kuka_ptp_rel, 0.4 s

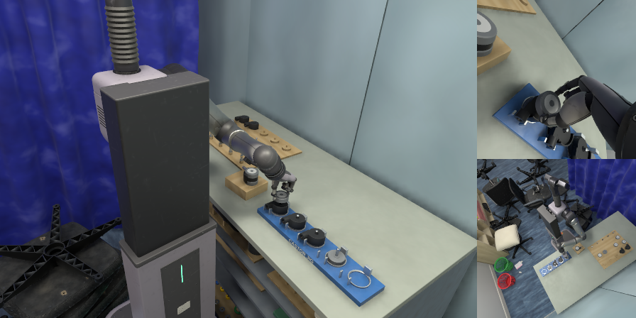R joints 10 43 -1 121 -5 110 88, -200 -369 90, 1 0 -100, -11 -99 0, 29, tips 12 10 105, 12 67 105, 5 37 53, -8 36 47. Torso joints 811. Base. Camera -799 359 763, 64 -57 -51, -65 -76 4

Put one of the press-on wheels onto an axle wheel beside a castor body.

PTP_REL {A1 -0.21, A2 -0.41, A3 1.26, A4 -2.21, A5 0.50, A6 -1.56, A7 -0.25}
GRIP(13.9)
